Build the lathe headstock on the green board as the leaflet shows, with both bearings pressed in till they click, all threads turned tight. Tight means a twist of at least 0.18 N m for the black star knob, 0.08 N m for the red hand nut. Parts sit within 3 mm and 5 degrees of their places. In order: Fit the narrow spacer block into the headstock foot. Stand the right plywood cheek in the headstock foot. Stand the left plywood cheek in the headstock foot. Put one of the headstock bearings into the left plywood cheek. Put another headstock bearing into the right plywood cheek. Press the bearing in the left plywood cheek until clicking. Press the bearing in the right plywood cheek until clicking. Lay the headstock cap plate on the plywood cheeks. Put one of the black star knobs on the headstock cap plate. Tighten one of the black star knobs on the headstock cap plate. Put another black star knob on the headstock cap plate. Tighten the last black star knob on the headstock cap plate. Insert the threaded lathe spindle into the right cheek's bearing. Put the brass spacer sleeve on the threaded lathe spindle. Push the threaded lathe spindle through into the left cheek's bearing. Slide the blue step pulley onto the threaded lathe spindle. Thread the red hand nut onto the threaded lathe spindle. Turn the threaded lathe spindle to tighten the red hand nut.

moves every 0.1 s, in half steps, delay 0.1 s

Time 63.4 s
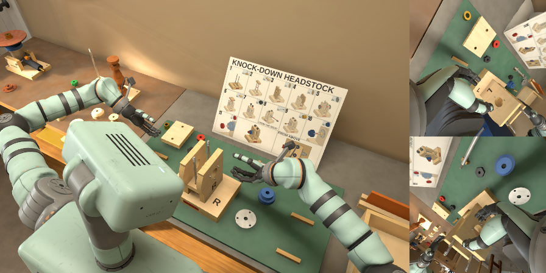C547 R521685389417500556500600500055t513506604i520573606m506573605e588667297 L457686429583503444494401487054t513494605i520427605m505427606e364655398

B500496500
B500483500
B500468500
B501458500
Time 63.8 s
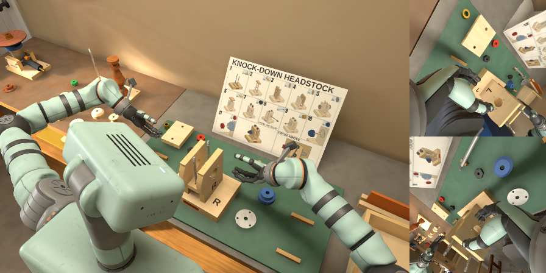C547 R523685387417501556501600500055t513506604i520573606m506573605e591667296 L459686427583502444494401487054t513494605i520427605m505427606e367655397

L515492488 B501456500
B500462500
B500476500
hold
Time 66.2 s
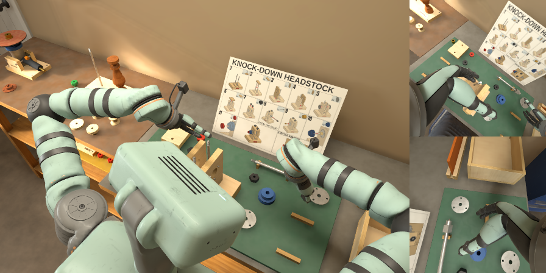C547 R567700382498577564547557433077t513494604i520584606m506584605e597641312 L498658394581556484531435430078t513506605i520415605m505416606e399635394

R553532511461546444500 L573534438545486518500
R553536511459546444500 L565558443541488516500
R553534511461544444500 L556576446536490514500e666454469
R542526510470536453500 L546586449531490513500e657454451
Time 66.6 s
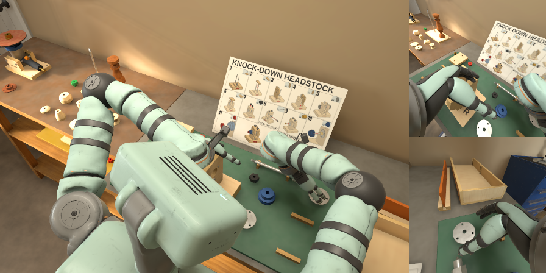C547 R583709384556579525530510405077t513494604i520584606m506584605e576640333 L516669381571569517548471417078t513506605i520415605m505416606e436623399

R528520507480528465500 L537592454528492512500e651472435
R513510502489514481500 L531596455524494510500e642494426
R501502498 L527600460521494511500e633524423
L523602462520494510500
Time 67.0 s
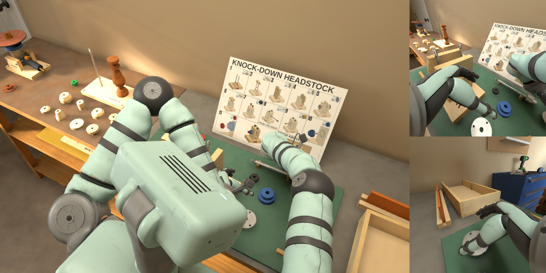C547 R589713385574567505513492401077t513494604i520584606m506584605e558652343 L523687373564569534554491416078t513506605i520415605m505416606e471617385

R497498496500500500500 L519600462516494508500
L513584471512496508500
L508560479509498504500e541562471
L502530487505498503500e518540491
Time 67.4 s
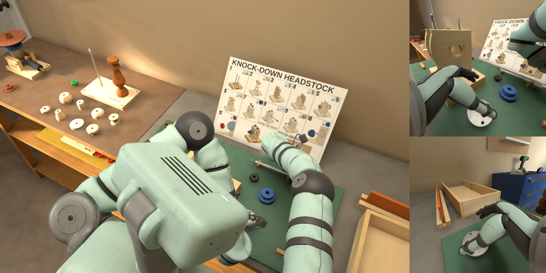C547 R589713385574567505513492401077t513494604i520584606m506584605e558652343 L528710366558567547558507419078t513506605i520415605m505416606e493630370

hold
hold
hold
hold
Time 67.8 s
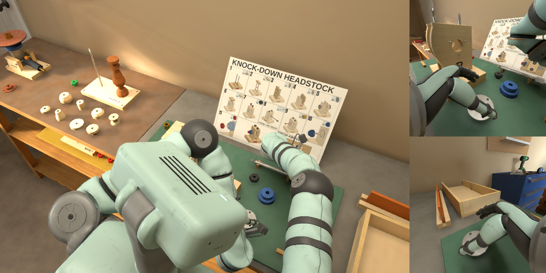C547 R589713385574567505513492401077t513494604i520584606m506584605e558652343 L528713365557567548558509419078t513506605i520415605m505416606e496635368

hold
hold
L498498499
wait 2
R498506499 L498506499
R498514499 L498514499
R499524497 L496524498
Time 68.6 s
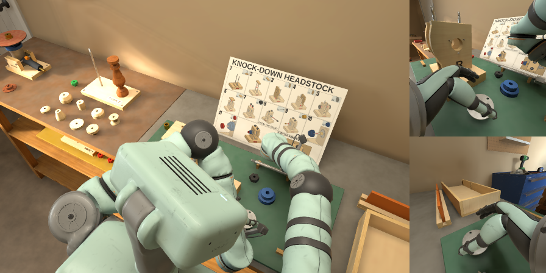C547 R589714385574567505513492401077t513494604i520584606m506584605e558653343 L528714366557567548558508419078t513506605i520415605m505416606e496636369

R499530497500502500500 L497532496498500499500
R497528496 L499530497
R497522496 L498522499
R497514496501500498500 L497514496
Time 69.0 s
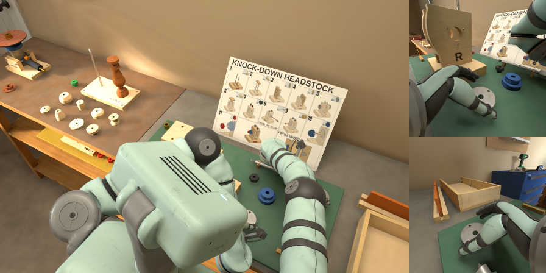C547 R589721385574567504512492401077t513494604i520584606m506584605e556660344 L528721365557567548558508419078t513506605i520415605m505416606e497642368

R499506497 L499508497
R499502497 L498502499501500498500e496512507
hold
hold
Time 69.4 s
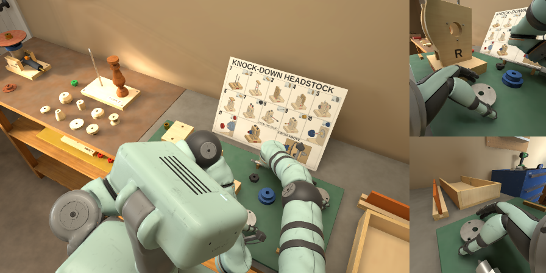C547 R589723385574567504512492401077t513494604i520584606m506584605e554663343 L528723365557567548558508419078t513506605i520415605m505416606e497644368

L498498499
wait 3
R497494496
hold
hold
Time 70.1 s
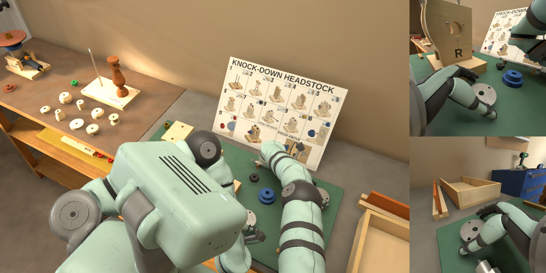C547 R589723385574567504512492401077t513494604i520584606m506584605e554663343 L528723365557567548559508419078t513506605i520415605m505416606e497645368

hold
Rt500506500i500496500m500495500 Lt500495500i500506500m500504500
hold
Ri500496500m500495500 Li500505500m500504500
Rt500504500i500497500m500495500 Lt500497500i500505500m500504500
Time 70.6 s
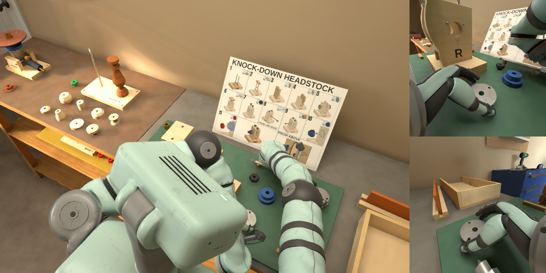C547 R589723385574567504512492401068t513499605i520580606m506580605e554663343 L528723365557567548559508419069t513502605i520421605m505419606e497645368

Rt500505500i500496500m500495500 Lt500496500i500506500m500504500
Rt500505500m500495500 Lt500496500m500504500
Rt500505500i500496500m499500500 Lt500496500i500505500m500505500
Rt499500500i500497500m500501500 Lt500501500i500505500m500505500
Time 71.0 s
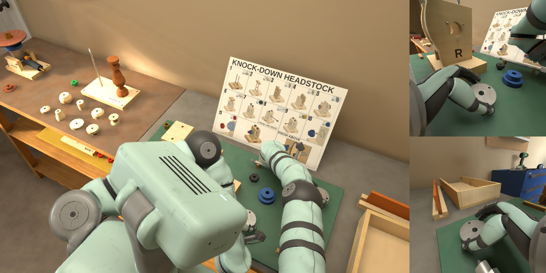C547 R589723385574567504512492401060t513503604i520576606m506576605e554663343 L528723365557567548558508419060t513498605i520427605m505423606e497645368

Ri500496500 Li500505500m500500499
Rt500499500i500497500 Li500505500m500499500
Ri500496500 Li500505500
Ri500496500 Li500505500
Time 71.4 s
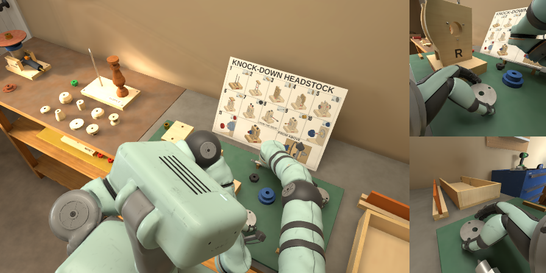C547 R589723385574567504512492401059t513503604i520572606m506577605e554663343 L528723365557567548559508419059t513500605i520433605m505423605e497645368

Ri500496500 Li500505500
Ri500496500 Li500505500
Ri500495500 Li500505500
Ri500495500 Li500505500
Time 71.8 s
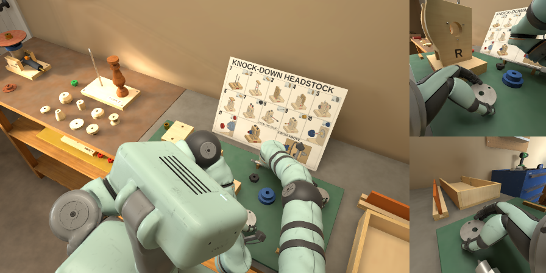C547 R589723385574567504512492401057t513503604i520567606m506577605e554663343 L528723365557567548559508419056t513500605i520439605m505423606e497645368

Ri500495500 Li500505500
Ri500494500 Li500505500
Ri500494500 Lt500501500i500505500
Ri500494500 Li500505500
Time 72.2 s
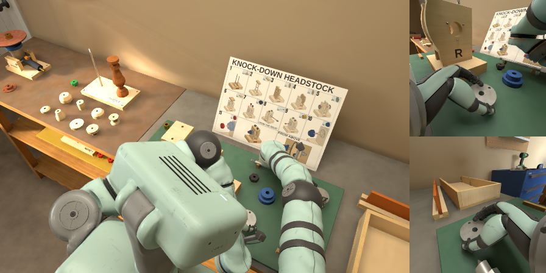C547 R589723385574567504512492401054t513503604i520561606m506577605e554663343 L528723365557567548559508419053t513500605i520445605m505423606e497645368

Ri500494500 Li500505500
Ri500494500 Li500505500
Ri500494500 Li500505500
Ri500493500 Li500505500
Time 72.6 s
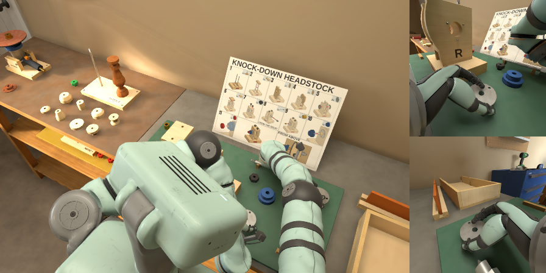C547 R589723385574567504512492401050t513503604i520553606m506577605e554663343 L528723365557567548559508419051t513501605i520450605m505423606e497645368

Ri500493500 Lt500501500i500505500
Ri500493499 Li500505500
Ri500493499 Lt500497500i500502499m500502499
Rt500507500i499497499m500497500 Lt500489501i499503498m500505500
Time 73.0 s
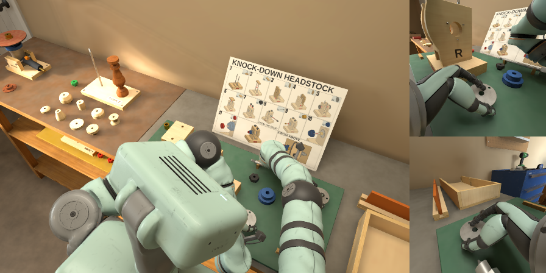C547 R589723385574567504512492401047t513503604i520546606m506577605e554663343 L528723365557567548559508419049t513501605i520455606m505423606e497645368

Rt500503500i500498500m500498500 Lt500496500i500502500
Rt500501500i500499500 Lt499500500i500499501m500501500
Rt500506500i500498499m500497500 Lt500495500i500502499m500504499
Rt500513500i499495498m500494500 Lt500487500i499506497m500507499
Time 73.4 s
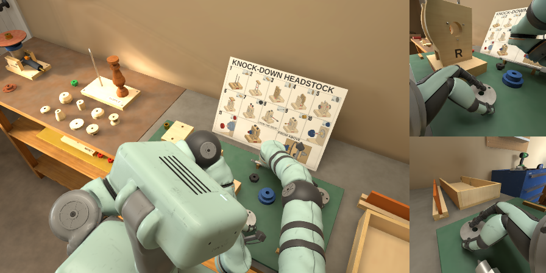C547 R589723385574567504512492401043t513504604i520543605m506577605e554663343 L528723365557567548559508419045t513499605i520457606m505424605e497645368

Rt500518499i498494497m500491499 Lt501484500i499505497m500509499
Lt500483499i499502498m500511499
Ri499495499m499490499 Li500501499m500513499
Rt499510498m499491499
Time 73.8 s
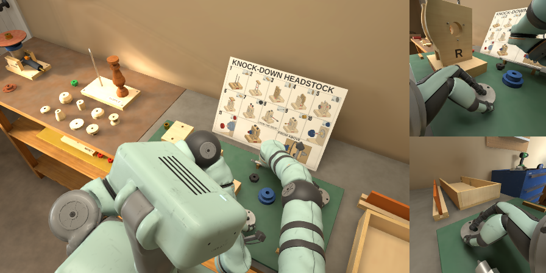C547 R589722385574567504512492401030t515513605i518537602m506574605e554662343 L528723365557567548559508419036t514494605i517467602m505424605e497645368

Rt499511498i499496499m499490499 Lt497485498i501500500m500515498
Rt499512498 Lt498484497i501500500m500515498
Rt499514498m499489499 Li500499500
R500498496 L501496498
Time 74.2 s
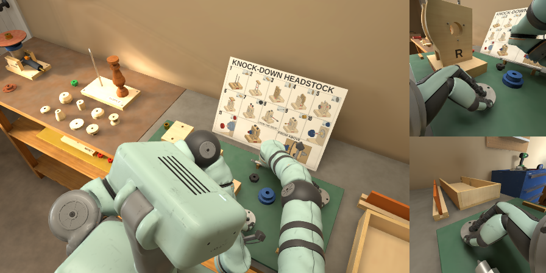C547 R589722385575567504512492401028t515513605i517533602m506574605e554663343 L528723365557567548559507419028t516489605i516470600m506426605e497644368

R500492496 L500486500i501498501m499516498
R499478497 L500468500t498487498m499515498e496470498
R497460496500500500500 L498448499501502503500i501498501m500514498e493448496
R496444494t500510498m500490499 L497428505500510509500t500486498e483418498
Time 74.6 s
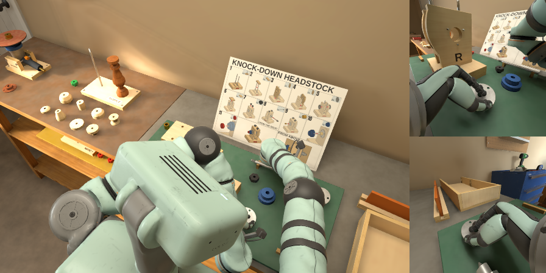C547 R589720386574567504512492401019t514520604i517532602m505569605e555660343 L528718366557567547558508419029t514490604i517469601m505427606e497641368

R496434494t500509498i501502501m500492499 L496414516497522519500t501484498m500514498
R499426497t499498501i503509503m500499501 L494406526495532527500t501483498i500501500e436386521
R498444499t499501501m500497501 L493432523498526521500e447416512
Rt499501501m500497501 L494472508e478468504
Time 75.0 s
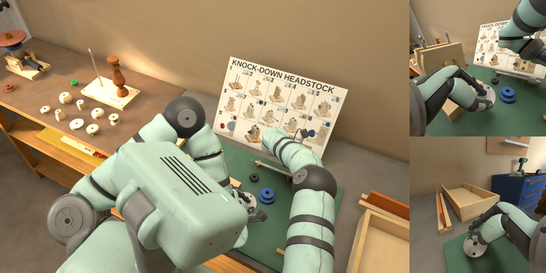C547 R589706385574567504513492401012t513525603i519536604m505562604e558648343 L527701369554576536541513410030t515490605i518468602m505427606e488620370

Rt500504501 Le496498503
Rm500495500 L501498498500500500500
Rt500505500m500495500
Rt500505500m500495500
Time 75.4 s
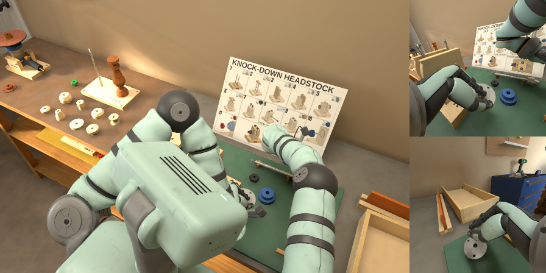C547 R589705385574567504512492401008t513527605i519538604m505558605e558646343 L527700370553577534539514409029t515490605i517470601m505427606e485616370

Rt500505500m500495500 L496496498
Rt500505500m500495500
R500504496500498500500t500497500i501510501m500497500 L497490501498498499500
R505532489500486500500t500491499i501516501m500505500 L492470507492492498500
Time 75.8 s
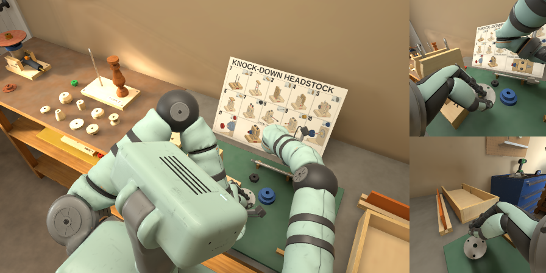C547 R589705385574567504512492401002t513531605i519539605m505552605e558646343 L527699370553577534539514409029t515490605i517470601m505427606e485615370

R508550484500478500500t500485499i501520500m500511500 L484448514483486498500
R504532488500486500500t500482500i501522500m500516500 L476424526475478496500
R498508495t500481500i500521500m500518500 L467406535469470495500
Rt500481500i499520500m500518500 L462402539465468494500
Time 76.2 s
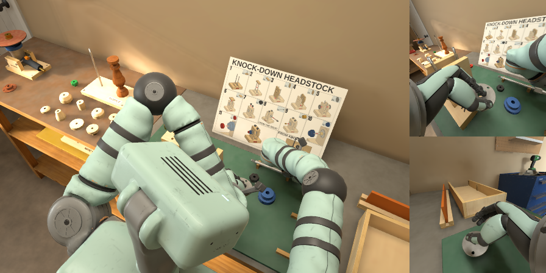C547 R591713383574567512523491403035t513516605i521563606m505564605e563648341 L523686374551581529551499414028t515490605i517470601m505427606e473609377

Rt500481500i499518500m500518500 L459404542465466494500
L458406544462466495500
L457412546460464495500
L452420550460462495500
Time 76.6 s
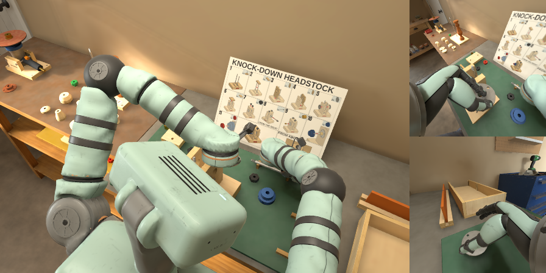C547 R590713383574567512523491403076t513495605i520583606m506583606e563648341 L514666384549585518570474434028t515489605i517470601m505427606e448602385

L449428553458462495500
L444438553456460494500
L444452550458458495500
L444472548458458495500
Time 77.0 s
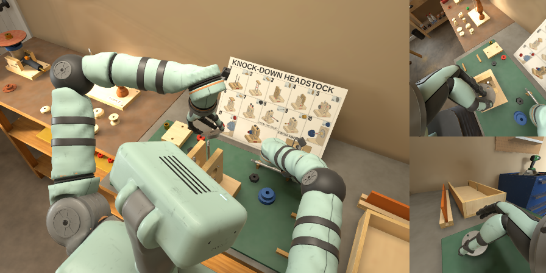C547 R590713383574567511523491403078t513494605i520584606m506584605e563648341 L502652395550587503583453470028t515489605i517470601m505427606e429603387

L447492543456460494500
L449514539456458494500
L450534533454458493500
L455558522456460494500
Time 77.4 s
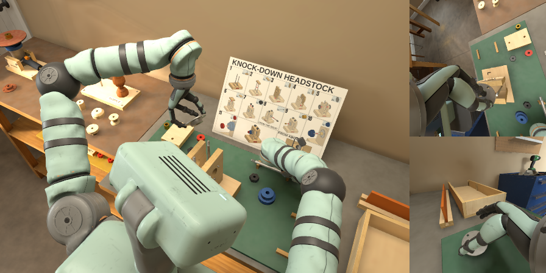C547 R590713383574567512523491403078t513494605i520584606m506584605e563648341 L490652404556582491583446515028t515489605i517470601m505427606e418609389

L462580512458462495500
L470594501462464496500
L478602491466468496500
L486606484471474495500
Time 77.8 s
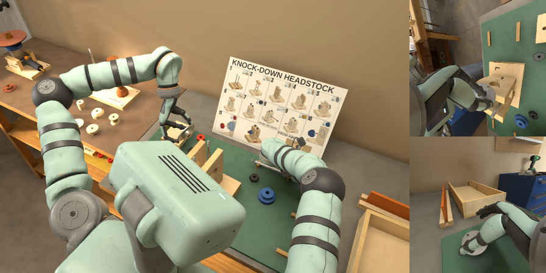C547 R590713384574567511523491403078t513494605i520584606m506584605e563648341 L482671407563575483570453554028t516489605i517470601m505427606e408622393

L492602480475478496500
L496582482481482497500
L496558485487488498500
L498528490494494499500
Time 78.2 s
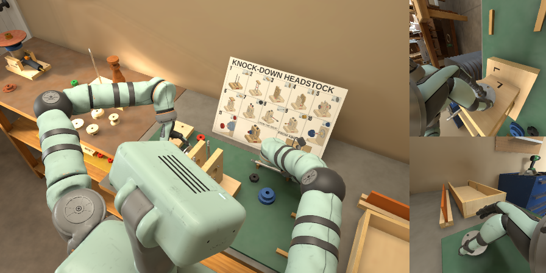C547 R590713384574567511523491403078t513494605i520584606m506584605e563648341 L481692404569570481559462572028t516489605i517470601m505427606e403634396

hold
hold
hold
hold
hold
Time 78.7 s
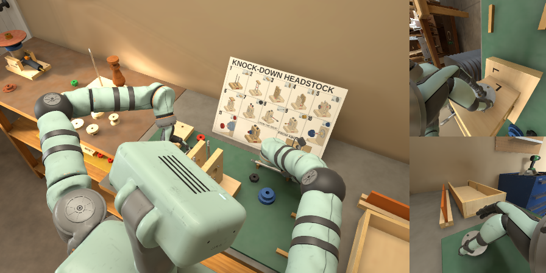C547 R590713383574567511523491403078t513494605i520584606m506584605e563648341 L481694403569570481557464573028t516489605i517470601m505427606e402636396

R502498496 L502496496
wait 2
R500498496 L500496496
R500506496
R502514496
R503524499502500501500
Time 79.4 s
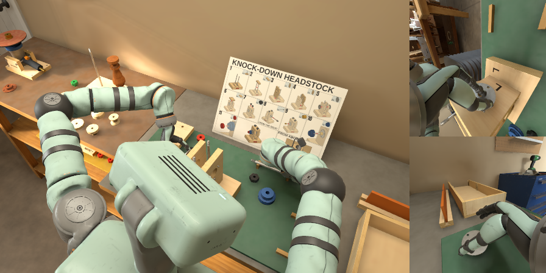C547 R590714383574567511523491403078t513494605i520584606m506584605e563649341 L481694403569570481557463573028t516489605i517470601m505427606e402636396

R503532499502502501500
R502530496
R500522496
R500514496
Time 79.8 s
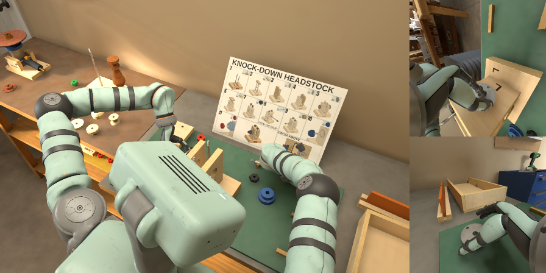C547 R590720384573567511522492403078t513494605i520584606m506584605e562655342 L481694403569570481557464573028t516489605i517470601m505427606e402636396

R500508496
hold
hold
hold
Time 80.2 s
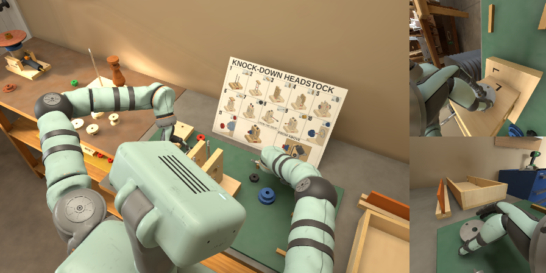C547 R591723384573567511522492403078t513494605i520584606m506584605e561657342 L481694403569570481557463573028t516489605i517470601m505427606e402636396

Rt500504500i500496500m500495500
hold
Rt500504500
Rt500503500i500497500m500495500
Rt500504500i500497500m500495500
Ri500497500m500495500
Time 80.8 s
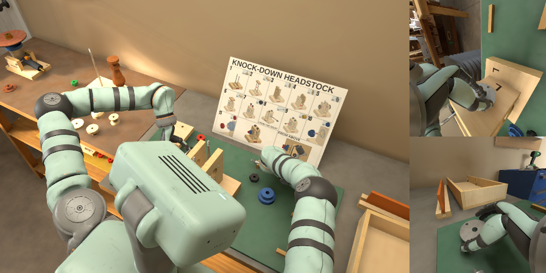C547 R591723384573567511522492403067t513499605i520579606m505578605e561657342 L481694403569570481557464573028t516489605i517470601m505427606e402636396

Rt500503500i500497500m500501500
Rt500503500i500497500
Rt500499500i500497500
Ri500497500
Ri500497500
Ri500497500
Rt500499500i500497500
Ri500496500
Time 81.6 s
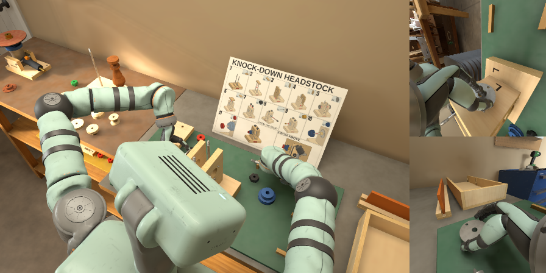C547 R591723384573567511522492403062t513500605i520571606m506578605e561657342 L481694403569570481557463573028t516489605i517470601m505427606e402636396

Rt500499500i500496500
Rt500499500i500496500
Ri500495500
Rt500499500i500495500
Ri500495500
Rt500499500i500494500
